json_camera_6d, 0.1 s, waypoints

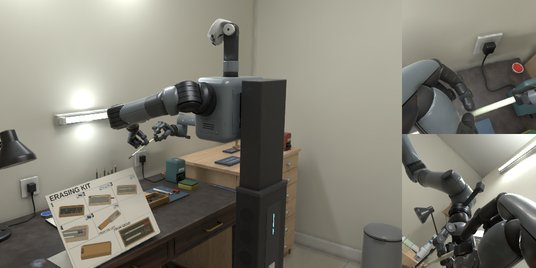R -241 12 2111, -58 57 -57, -24 -80 -55, 13, tips 17 25 123, 25 65 125, 6 44 75, -13 40 67. L -289 61 2061, 63 69 36, 69 -29 -67, 0, tips 17 -35 108, 24 -52 110, 6 -45 63, -14 -43 56. Base. Camera 696, 0 -98 -19
{"right": {"position": [-0.241, 0.012, 2.111], "rotation": [0.775, 0.185, -0.604, -0.240, -0.798, -0.553], "gripper": 0.013, "thumb": [0.017, 0.025, 0.123], "index": [0.025, 0.065, 0.125], "middle": [0.006, 0.044, 0.075], "ring": [-0.013, 0.040, 0.067]}, "left": {"position": [-0.289, 0.061, 2.061], "rotation": [0.356, -0.669, 0.652, 0.686, -0.287, -0.669], "gripper": 0.000, "thumb": [0.017, -0.035, 0.108], "index": [0.024, -0.052, 0.110], "middle": [0.006, -0.045, 0.063], "ring": [-0.014, -0.043, 0.056]}, "base": [0.000, 0.000, 0.000]}

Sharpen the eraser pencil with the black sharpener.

{"right": {"position": [-0.241, 0.012, 2.112], "rotation": [0.776, 0.184, -0.604, -0.241, -0.797, -0.554], "gripper": 0.003, "thumb": [0.017, 0.031, 0.123], "index": [0.025, 0.056, 0.125], "middle": [0.006, 0.044, 0.075], "ring": [-0.013, 0.040, 0.066]}, "left": {"position": [-0.289, 0.061, 2.060], "rotation": [0.356, -0.669, 0.652, 0.686, -0.287, -0.669], "gripper": 0.000, "thumb": [0.020, -0.041, 0.105], "index": [0.023, -0.046, 0.105], "middle": [0.006, -0.045, 0.063], "ring": [-0.014, -0.043, 0.056]}, "base": [0.000, 0.000, 0.001]}
